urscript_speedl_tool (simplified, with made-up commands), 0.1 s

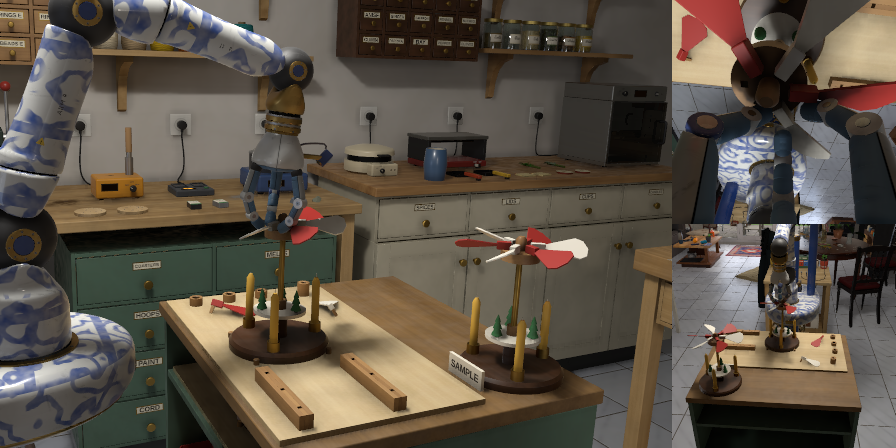R -101 280 1243, -11 99 -5, 4 -5 -100, 26, tips 0 -20 146, 22 13 147, -15 8 146. Base. Camera 519, 1 22 98, 100 -4 0

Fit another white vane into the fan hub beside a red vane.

speedl(in_tool([0.006, 0.009, -0.007, 0.00, 0.00, 0.00]), a=5)
rq_move(201)
set_thumb([0.000, 0.000, 0.000])
set_index([-0.011, -0.010, -0.001])
set_middle([0.000, 0.000, 0.000])
set_base([0.000, 0.000, 0.00])
